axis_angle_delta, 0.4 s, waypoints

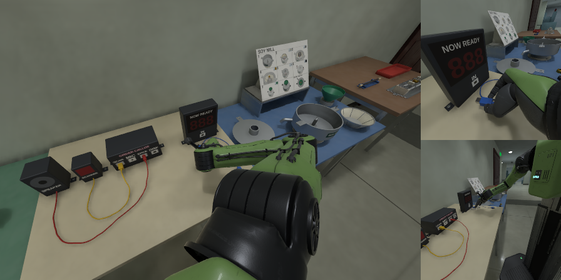R 362 -475 54, 59 -17 -79, -27 -96 1, 5, tips 15 32 124, 16 60 125, 7 45 62, -10 43 56. Base. Head -60 47. Camera 90 -70 624, 34 -60 -73, -87 -50 0

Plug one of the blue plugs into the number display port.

position: -1.5 -3.7 -0.6; rotation: -0.01 -0.07 -1.00 17.7; gripper: 0.0; thumb: 0.2 1.3 -0.4; index: 0.2 -1.3 -0.5; middle: 0.0 0.0 0.0; ring: 0.0 0.0 0.0
base: 0.0 0.0 0.0
